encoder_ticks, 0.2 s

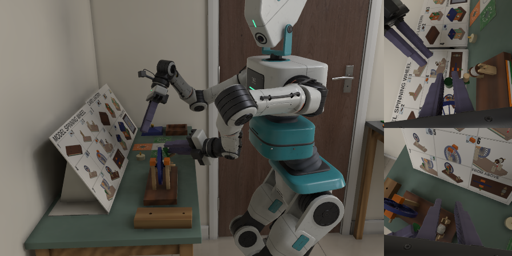R joints 59 25 -38 103 -121 96 44, 553 -71 947, 38 40 -83, 22 -91 -34, 27. L joints 100 33 -143 132 -37 -64 -117, 464 11 897, 74 -64 -18, -39 -20 -90, 17. Torso joints 289. Base. Camera 524 1203 1354, -11 -94 -31, -99 13 -2
2717,2328,1620,3217,671,3140,2554,27,3186,2419,426,3549,1628,1318,714,17,289,0,0,2048

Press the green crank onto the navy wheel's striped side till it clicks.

2732,2239,1600,3108,666,3111,2580,8,3176,2622,386,3590,1430,1470,649,0,289,0,0,2048
